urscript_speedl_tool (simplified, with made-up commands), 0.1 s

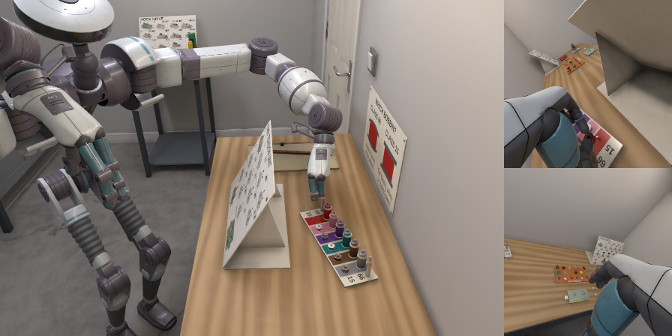R -295 374 576, 0 100 0, 77 0 -64, 119, tips 21 -14 152, 30 130 154, 6 130 155. L 170 760 1027, -1 100 -5, 13 6 99, 3, tips 25 -41 133, 27 -74 136, 9 -54 84. Base. Camera 1643, -2 53 85, 100 4 0

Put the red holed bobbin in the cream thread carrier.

right: speedl(in_tool([0.000, 0.000, 0.000, 0.00, 0.00, 0.00]), a=5)
right: rq_move(0)
right: set_thumb([0.000, 0.000, 0.000])
right: set_index([0.000, 0.000, 0.000])
right: set_middle([0.000, 0.000, 0.000])
left: speedl(in_tool([-0.005, -0.077, 0.113, 0.00, 0.00, 0.00]), a=5)
left: rq_move(255)
left: set_thumb([0.000, 0.000, 0.000])
left: set_index([0.000, 0.000, 0.000])
left: set_middle([0.000, 0.000, 0.000])
set_base([0.000, 0.000, 0.00])
